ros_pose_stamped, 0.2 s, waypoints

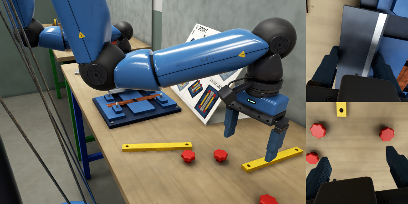R 374 -482 981, 0 0 -100, 0 -100 0, 94. L 408 115 895, 0 0 -100, -16 -99 0, 58. Base. Camera -58 -713 1303, 53 72 -45, 81 -59 1
right_pose: {position: {x: 0.3742, y: -0.4824, z: 0.9814}, orientation: {x: -1.000, y: 0.001, z: 0.000, w: 0.000}}
right_gripper: {position: 0.0940}
left_pose: {position: {x: 0.4083, y: 0.1147, z: 0.8947}, orientation: {x: 0.997, y: -0.083, z: -0.002, w: 0.001}}
left_gripper: {position: 0.0577}
base: {forward: 0.0000, left: 0.0000, turn_left: 0.000}

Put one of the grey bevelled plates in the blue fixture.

right_pose: {position: {x: 0.3739, y: -0.4826, z: 0.9813}, orientation: {x: -1.000, y: 0.001, z: 0.000, w: 0.000}}
left_pose: {position: {x: 0.4080, y: 0.1144, z: 0.8971}, orientation: {x: 0.997, y: -0.083, z: -0.002, w: 0.001}}
left_gripper: {position: 0.0477}
base: {forward: -0.0001, left: 0.0000, turn_left: 0.000}
